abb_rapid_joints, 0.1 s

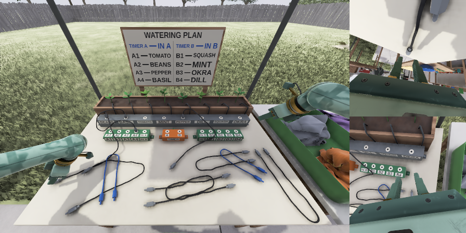R joints 84 74 -79 95 103 -68 20, 560 -427 197, 48 15 -87, 34 -94 2, 34. L joints 64 67 -89 101 99 -132 24, 346 518 45, -30 64 -70, -91 -42 0, 28. Torso joints 312. Base. Head 0 43. Camera 159 0 573, 73 0 -68, 0 -100 0
T_ROB_R: MoveAbsJ [84.5,74.2,-79.2,95.3,103.1,-68.0,20.1], vmax, fine, tool0;
T_ROB_R: g_MoveTo 33.7;
T_ROB_L: MoveAbsJ [64.5,67.3,-89.1,100.7,99.3,-132.1,23.6], vmax, fine, tool0;
T_ROB_L: g_MoveTo 27.8;
Set_torso [312.2];
Set_base [0.0,0.0,0.0];
Set_head [-0.1,43.0];

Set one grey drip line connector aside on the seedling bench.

T_ROB_L: MoveAbsJ [62.7,66.0,-89.0,98.7,96.5,-129.3,22.0], vmax, fine, tool0;
Set_base [-0.1,0.0,0.0];
